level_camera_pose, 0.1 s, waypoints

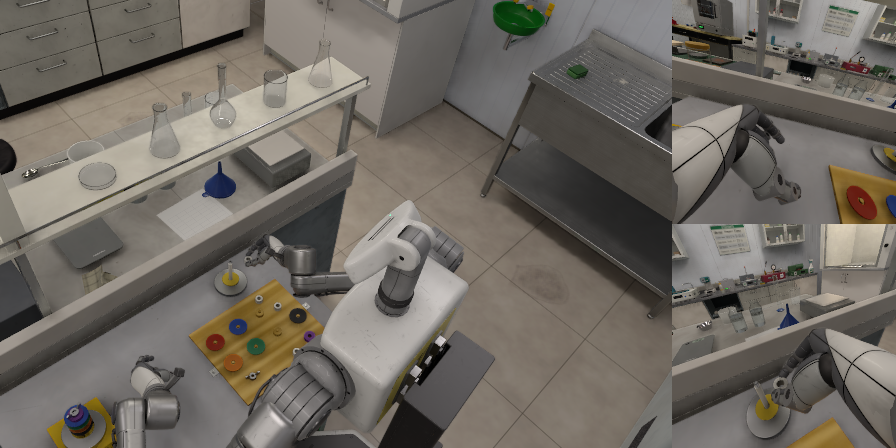R -89 1387 1078, -67 74 -4, -6 0 100, 8, tips 16 33 135, 17 67 135, 7 48 71, -11 46 63. L -283 1425 721, 26 70 66, 93 0 -36, 45, tips 12 -9 134, 16 -93 136, 7 -47 81, -11 -43 72. Camera 1523, 10 74 67, 99 -13 0
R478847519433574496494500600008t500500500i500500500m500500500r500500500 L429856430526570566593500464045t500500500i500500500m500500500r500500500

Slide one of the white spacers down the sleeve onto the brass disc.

R474846520433574496495500600000t500507498i501495499r500499501 L429856430526570566593500464044
